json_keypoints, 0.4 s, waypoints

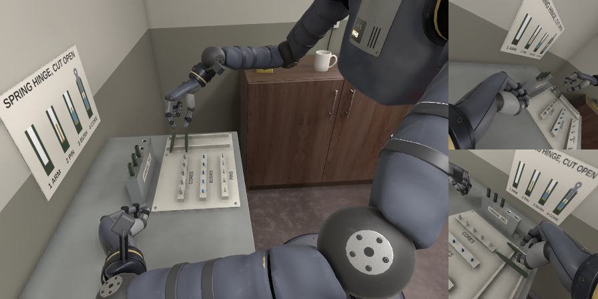R 534 -186 82, 11 31 -94, 94 27 20, 8, tips 15 30 124, 16 63 125, 7 44 74, -10 40 66, -21 39 60. L 592 139 67, -37 -86 -34, -92 40 0, 0, tips 14 -41 124, 21 -51 125, 4 -49 125, -12 -51 122, -28 -53 110. Base. Camera 436 547 499, -4 -81 -58, -100 7 -3
{"right": {"points": [521.0, -223.6, 195.0, 520.7, -190.1, 78.9, 547.2, -182.6, 84.4], "thumb": [15.1, 30.4, 124.2], "index": [15.8, 63.3, 125.1], "middle": [6.6, 43.8, 74.2], "ring": [-9.7, 40.3, 66.0], "little": [-20.9, 39.3, 59.7]}, "left": {"points": [636.7, 242.3, 108.2, 582.8, 142.8, 67.0, 601.2, 134.9, 67.0], "thumb": [14.4, -41.3, 123.6], "index": [21.0, -51.1, 125.4], "middle": [3.8, -49.4, 124.7], "ring": [-12.3, -50.9, 121.8], "little": [-27.6, -53.1, 109.6]}, "base": [0.0, 0.0, 0.000]}

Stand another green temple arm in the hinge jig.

{"right": {"points": [522.9, -277.0, 172.3, 507.7, -219.8, 66.9, 535.7, -218.1, 67.5], "thumb": [15.2, 29.8, 124.4], "index": [15.7, 63.2, 125.1], "middle": [6.6, 43.9, 74.3], "ring": [-9.8, 40.3, 65.4], "little": [-20.6, 39.3, 59.9]}, "left": {"points": [636.8, 242.2, 108.1, 582.9, 142.7, 66.9, 601.3, 134.8, 67.0], "thumb": [14.6, -43.5, 122.9], "index": [20.4, -48.2, 124.3], "middle": [3.9, -49.3, 123.9], "ring": [-12.3, -51.2, 121.7], "little": [-27.5, -53.5, 109.6]}, "base": [0.1, 0.0, 0.000]}
